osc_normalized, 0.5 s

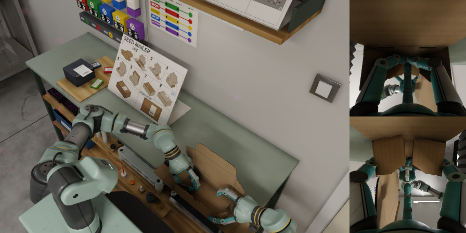R 471 -79 70, -1 90 -44, -87 21 45, 98, tips 0 -72 148, 62 41 147, -21 12 142. L 472 45 18, 1 -70 -72, 86 36 -35, 6, tips 0 9 143, 8 -6 144, -12 -7 147. Base. Camera -66 -347 1106, 51 47 -72, 68 -73 0

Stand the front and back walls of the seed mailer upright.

[0.003, -0.001, -0.030, -0.005, 0.000, -0.001, -0.25, 0.000, -0.060, -0.005, 0.089, 0.027, -0.008, -0.080, 0.047, 0.032, 0.000, 0.000, 0.000, 0.000, 0.000, 0.000, 0.83, 0.000, 0.000, 0.000, 0.000, 0.000, 0.000, 0.000, 0.000, 0.000, 0.000, 0.000, 0.000]
